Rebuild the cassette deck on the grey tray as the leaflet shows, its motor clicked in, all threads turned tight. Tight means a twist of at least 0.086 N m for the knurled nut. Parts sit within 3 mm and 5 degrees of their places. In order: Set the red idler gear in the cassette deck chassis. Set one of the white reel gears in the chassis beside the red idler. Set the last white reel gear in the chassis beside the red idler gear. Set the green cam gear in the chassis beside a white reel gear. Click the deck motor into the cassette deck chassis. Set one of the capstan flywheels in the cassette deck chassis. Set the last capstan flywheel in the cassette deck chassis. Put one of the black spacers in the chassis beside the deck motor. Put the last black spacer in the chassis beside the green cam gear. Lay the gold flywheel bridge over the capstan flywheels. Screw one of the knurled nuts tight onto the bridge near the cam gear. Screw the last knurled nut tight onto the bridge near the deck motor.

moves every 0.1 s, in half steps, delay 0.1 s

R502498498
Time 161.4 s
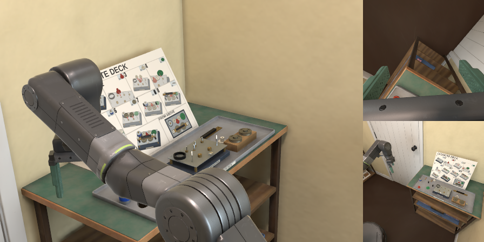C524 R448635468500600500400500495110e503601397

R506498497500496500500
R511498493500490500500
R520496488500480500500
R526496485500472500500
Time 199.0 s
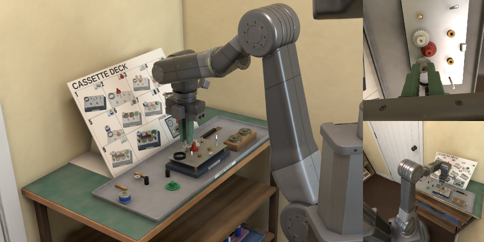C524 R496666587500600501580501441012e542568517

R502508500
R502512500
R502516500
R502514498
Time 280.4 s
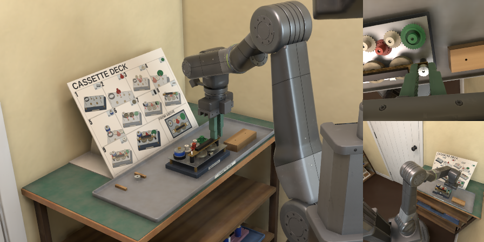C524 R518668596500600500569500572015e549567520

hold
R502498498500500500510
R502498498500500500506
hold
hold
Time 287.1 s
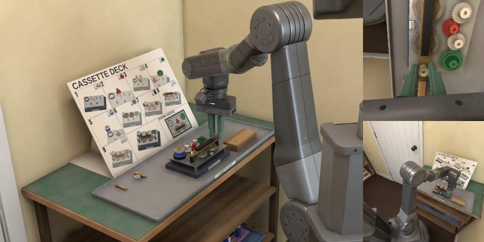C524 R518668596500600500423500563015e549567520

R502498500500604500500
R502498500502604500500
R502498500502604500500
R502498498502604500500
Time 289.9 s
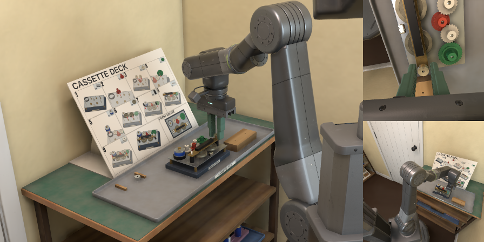C524 R518668596500600501414500552021e549567519

R500498498498396500500
R500498500500396500500
R500498500500394500500
R502500498500394500500
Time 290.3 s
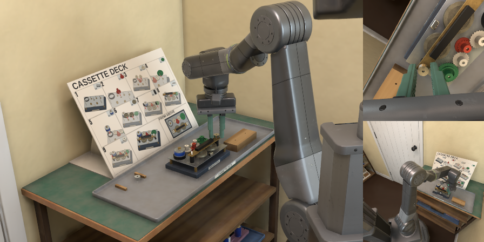C524 R518668596500600500403500476021e549567520

R502500498500396500500
R502498498500396500500
R500498500500396500500
R500498500500396500500
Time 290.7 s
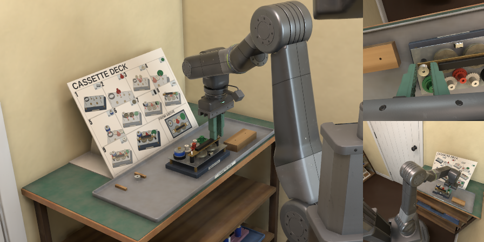C524 R518668596500600500448500415021e549567520

R502500498500396500500
R502500498500396500500
R502498498500394500500
R500498498500394500500
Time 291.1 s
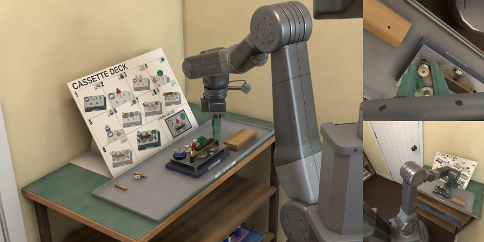C524 R518668596500600500524500403021e549567520

R500498498500396500500
R500500500500420500500
R502500500500460500500
hold
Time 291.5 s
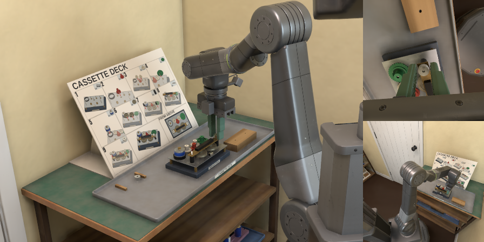C524 R518668596500600500572500431021e549567520

hold
R500498498500502500488
hold
hold
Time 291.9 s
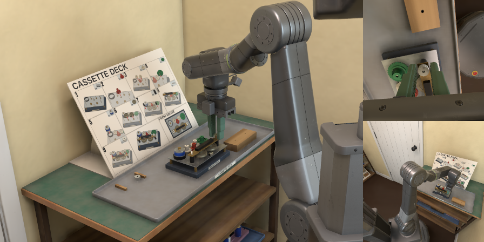C524 R518668596500600500572500431021e549567520

hold
hold
hold
R502498500502524500494
R502498500502568500500
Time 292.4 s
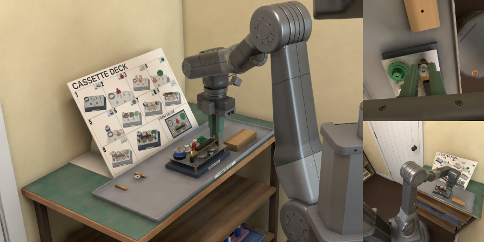C524 R518668596500600500571499429015e549567520

R502498500502598500500
R502498500502608500500
R502498498502610500500
R502498498500610500500
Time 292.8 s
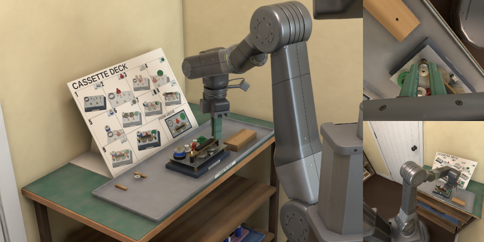C524 R518668596500600500506500400015e549567519

R502498498500610500500
R502498498500610500500
R502498498502610500500
R502498498502610500500
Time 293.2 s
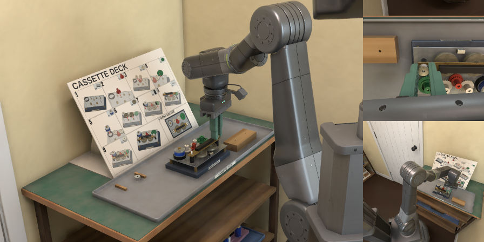C524 R518668596501600500431500428015e549567520

R502498498500610500500
R502498498500610500500
R502498498500610500500
R502498498502610500500
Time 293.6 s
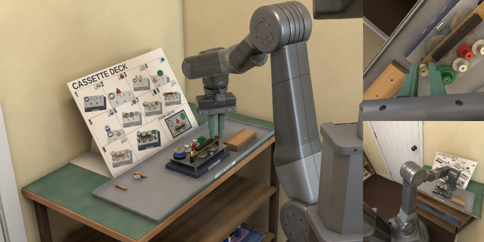C524 R518668596501600500400501501015e549567520

R502498498502610500500
R502498498500610500500
R500498498500610502500
R500498498502612500500
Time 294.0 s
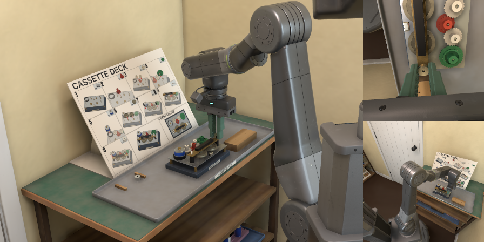C524 R518668596501600500433501574015e549567520

R502498498502612500500
R502498500500612500500
R502500500500588500500
R500500498502542500500
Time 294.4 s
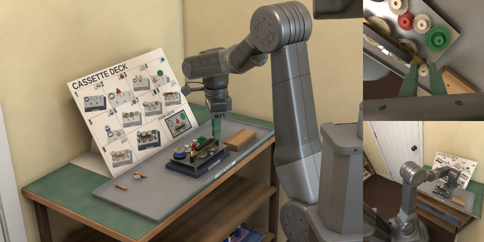C524 R518668596501600500507500600016e549567520

hold
R500498500500500502500
hold
R500498500500500500500
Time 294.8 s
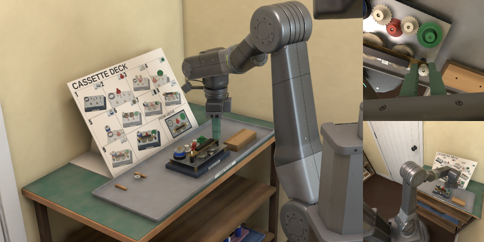C524 R518668596500600500518500598015e549567520

hold
hold
R500498498500498500510
R500498498500498500506
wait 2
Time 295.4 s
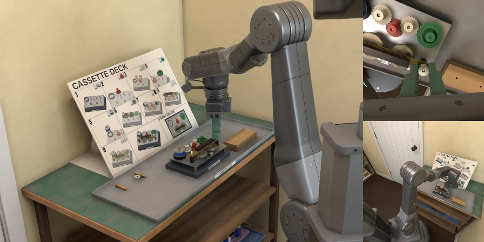C524 R518668596501600500518500598025e549567520

R500500498500478500500
R502500500500438500500
R502500500500410500500
R502498498500400500500
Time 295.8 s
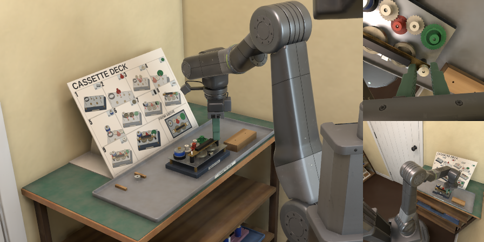C524 R518668596501600500487500599021e549567520

R502498498500398500500
R502498498498398500500
R500500498498400500500
R500500500500400500500
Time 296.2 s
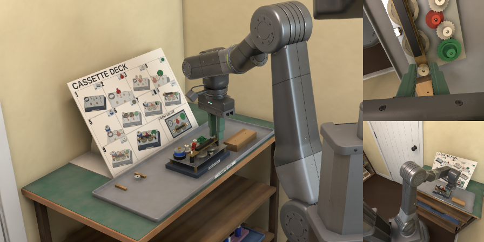C524 R518668596501600500423500563021e549567520

R500498498500400500500
R502498498500400500500
R502498498500398500500
R502500500500398500500
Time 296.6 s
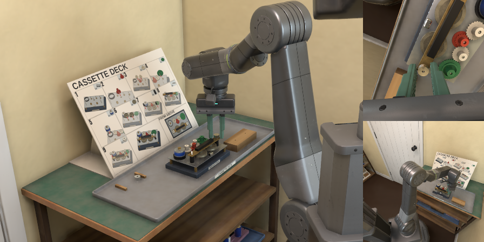C524 R518668596500600500400500493021e549567519

R500500500500400500500
R500498498500400500500
R502498498500398500500
R502498498500398498500
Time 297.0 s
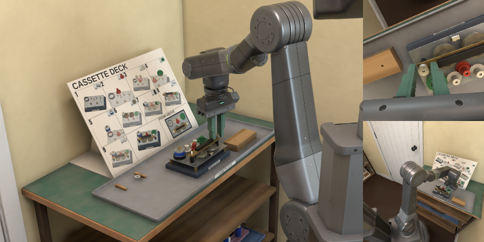C524 R518668596500600500432500426021e549567519

R500492498500422498500
R500478498500462500500
R492468494500486500510
R477466485500484500500
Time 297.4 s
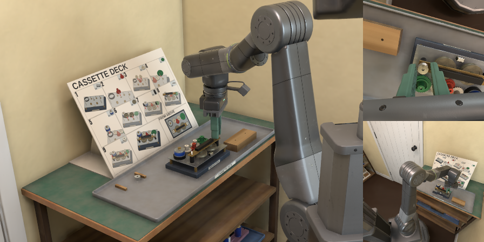C524 R518665596500600500472500404021e550567518

R459476476500476500500
R448488469500468500500
R442496467500464500500
R442500465500464500500
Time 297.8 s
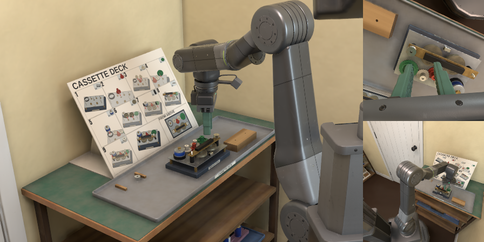C524 R508661591501600501492501400031e548566515

R444502465500464502500
R444500467500464502500
R442500467498466500500
R442502467498466500500
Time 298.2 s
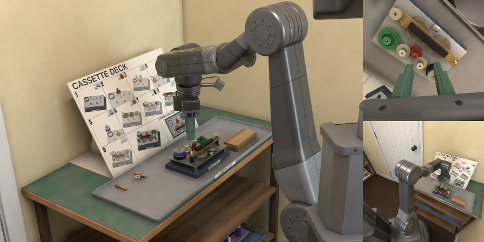C524 R495661584500600501519501402031e544567514

R444504465500464500500
R444506465500464502500
R442510465500464502500
R442514467500464500500
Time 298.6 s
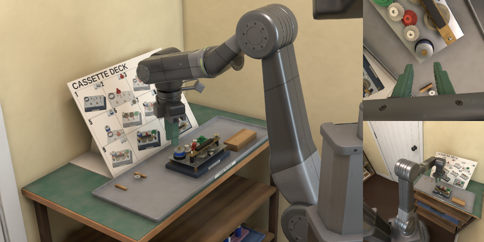C524 R482662576500600500545500410031e539568513

R444518467500464500500
R444522467500464502500
R444524467500466502500
R448524467498468502500
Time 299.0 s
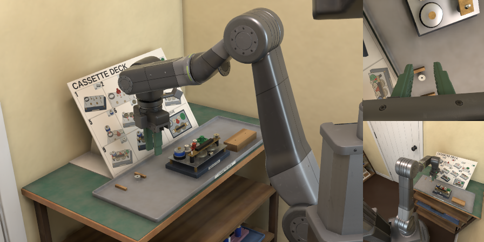C524 R469667569500600501567500426031e531570513

R457520474498472502500
R469514480500480500500
R483508489500488500500
R494502496
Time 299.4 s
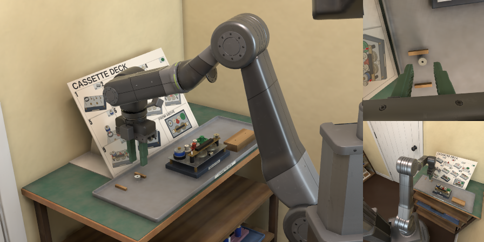C524 R460671564501600500580500440031e526572513

hold
hold
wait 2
R502514498
R502528498
